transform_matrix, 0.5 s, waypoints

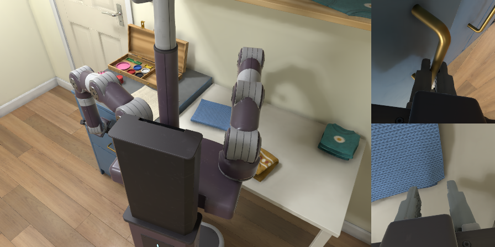R 593 -106 849, 17 -1 -99, 98 -4 17, 38. L 326 564 692, 64 31 -70, -77 19 -61, 10. Base. Camera -557 -230 1751, 69 26 -68, 35 -94 0
right matrix: 0.039 0.985 0.169 0.593 0.999 -0.038 -0.009 -0.106 -0.002 0.169 -0.986 0.849; gripper: 0.038
left matrix: 0.062 -0.767 0.639 0.326 -0.931 0.186 0.314 0.564 -0.359 -0.614 -0.703 0.692; gripper: 0.010
base: 0.000 0.000 0.000

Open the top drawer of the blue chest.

right matrix: 0.039 0.985 0.170 0.592 0.999 -0.038 -0.008 -0.106 -0.001 0.170 -0.985 0.849
left matrix: 0.049 -0.764 0.643 0.141 -0.926 0.206 0.316 0.613 -0.374 -0.611 -0.698 0.692; gripper: 0.000
